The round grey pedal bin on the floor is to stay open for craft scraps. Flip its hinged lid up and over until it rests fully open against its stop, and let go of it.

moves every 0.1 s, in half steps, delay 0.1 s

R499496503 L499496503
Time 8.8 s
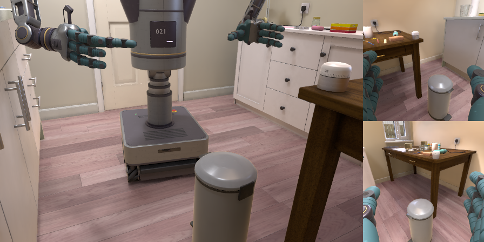C524 R440534485597507475475501403202t500381732i537616735m500616735r463616735e341433562 L590533583493507400400504507201t500620732i537383734m500383734r463383734e630424694

Rt500512505i500494503m500494503r500494503
Rt500550516i500470511m500470511r500470511
Rt500603513i500435516m500435516r500435516 L498498501
Rt500642489i500421512m500421512r500421512
Rt500640462i500429504m500429504r500429504
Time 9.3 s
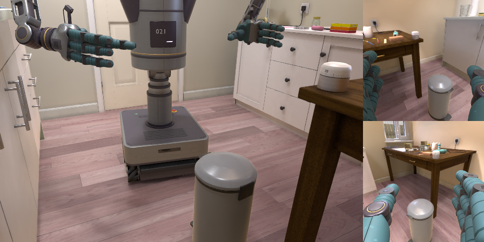C524 R440534485597508475475501403102t500444749i537574749m500574749r463574749e341433562 L590533584493507400400504507201t500620732i537383734m500383734r463383734e630424694

Ri500458499m500458499r500458499
Rt500539478i500488499m500494500r500488499
Rt500517489i500500499m500479497r500500499
Rt500508493i500485486m500462484r500485486
Rt500488499i500488459m500460458r500488459
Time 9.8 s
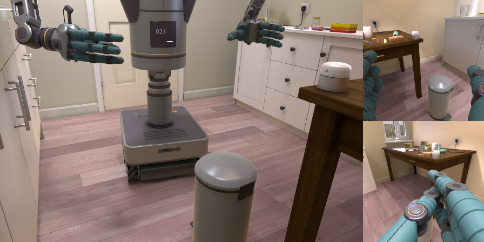C524 R440534485597508475475501403000t500530731i537523749m500549752r463523749e341433562 L590533584493507400400504507201t500620732i537383734m500383734r463383734e630424694

Rt500479498i500492433m500470431r500492433
Rt500469502i500511441m500475432r500511441
Ri500514466m500468441r500514466
Rt500479507m500481465
Rt500490502i500504497m500499491r500504497
